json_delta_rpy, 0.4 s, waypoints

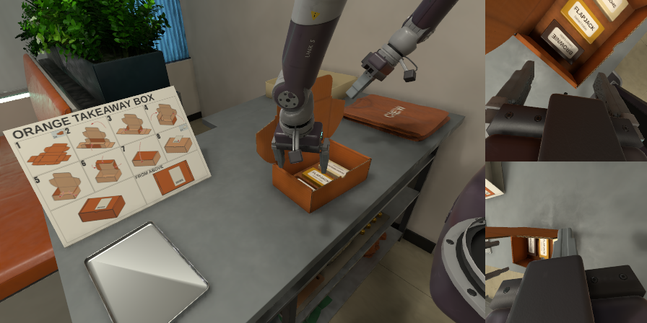R 566 -276 203, 42 44 -79, 20 -90 -39, 0. L 460 33 129, 12 -30 -95, -84 -54 7, 94. Base. Camera 90 427 498, 71 -43 -56, -55 -83 -7

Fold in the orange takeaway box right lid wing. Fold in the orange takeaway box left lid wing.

{"right": {"position": {"x": -0.2, "y": 0.2, "z": 0.2}}, "left": {"position": {"x": 0.5, "y": 33.8, "z": -5.2}, "rotation": {"roll": -4.6, "pitch": -5.6, "yaw": -20.4}}, "base": {"forward": 0.0, "left": 0.1, "turn_left": 0.0}}
